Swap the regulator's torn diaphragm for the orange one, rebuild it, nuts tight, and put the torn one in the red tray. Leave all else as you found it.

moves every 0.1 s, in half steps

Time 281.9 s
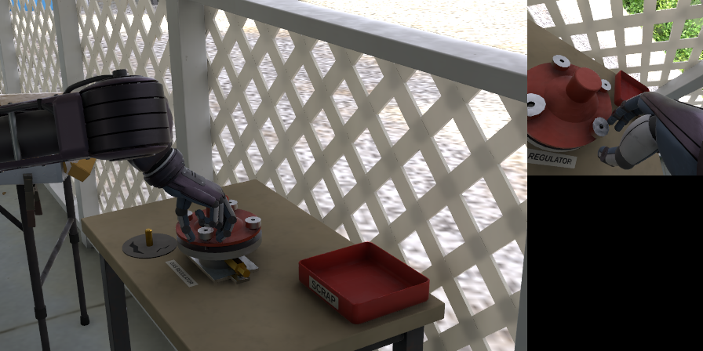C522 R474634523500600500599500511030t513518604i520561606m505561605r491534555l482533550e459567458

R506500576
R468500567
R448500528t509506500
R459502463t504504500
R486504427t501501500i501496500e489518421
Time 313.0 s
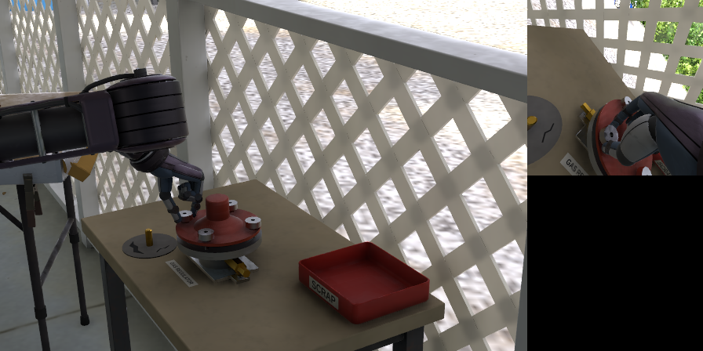C522 R463636546507599491582500557008t511525604i515555605m506537553r491536547l482535543e462571475

Rt504512497i500488497
Rt499499500i500501500
R500498498t499497500i500503500
Rt500496499i501505500
Rt501490499i499508500m500499504r500498502l500499501
Rt502492500i498508500m500499506r500499503l500498504
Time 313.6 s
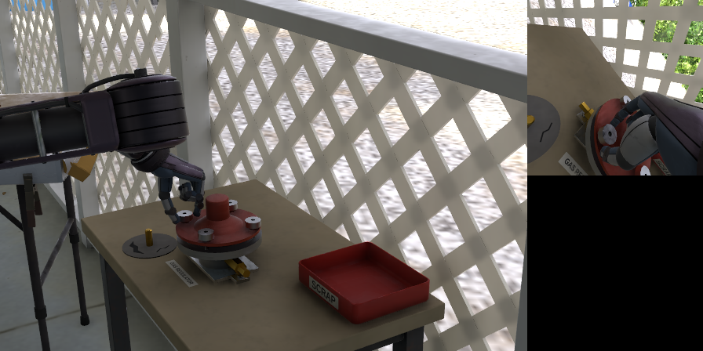C522 R464635546507599490583500556019t511518604i515563605m506537555r491535548l482534544e462571475

Rt502496500i498502500m500499506r500498506l500499503
R498498500500498500500t501500501i498498501m500500505
R496498501500486500500m500500504r500500502l501500501
R496498501500470500500i500498500r500500502l500500501
R496500501500460500500
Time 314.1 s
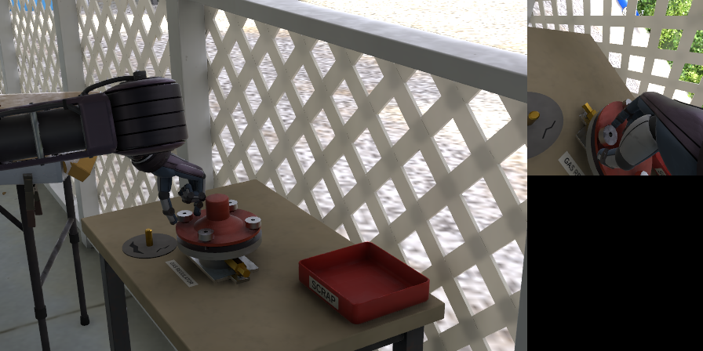C522 R463635546508599491575500566020t512516605i513562606m506536562r491534553l482533547e462571473

R496500501500458500500l500500501
R494500503500458500500r500500502l501500501
R494498503500460498500l501500501
R496498503500472500500l500500501
Rl500500501
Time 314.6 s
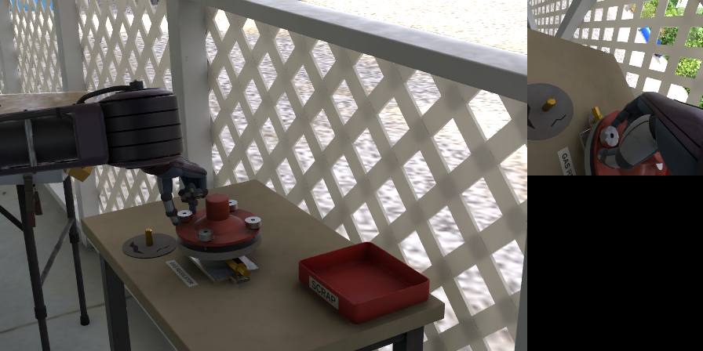C522 R463635547511599494553500585020t512516605i513562605m506536562r491534556l482533548e462573466

Rl500500501
hold
Rl500500501
R498500500500498500500t501506500i500496500
R498500500500494500500
R498500500500492498500i499496500
Rt500505500i500496500
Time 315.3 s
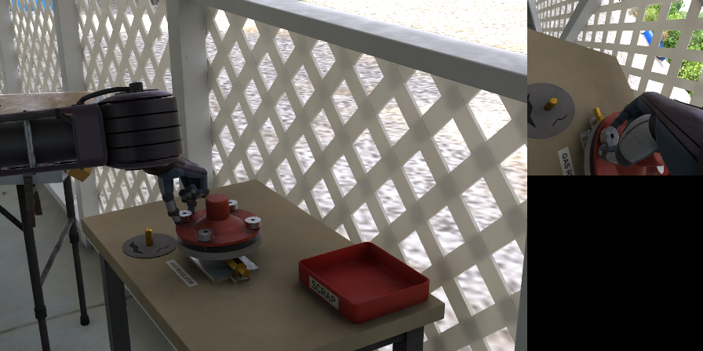C522 R463635547511599494550500587013t513521605i513558605m506536562r491534556l482533550e461573465

Rt500505500i500496500
Rt499500500i500495500
Rt501516495i502484495m500501499r500500499l501500499
Rt503532485i505470485m500500498r500500497l501500498
Rt506542474i509461474m500500497
Rt505541475i508462475l500500498
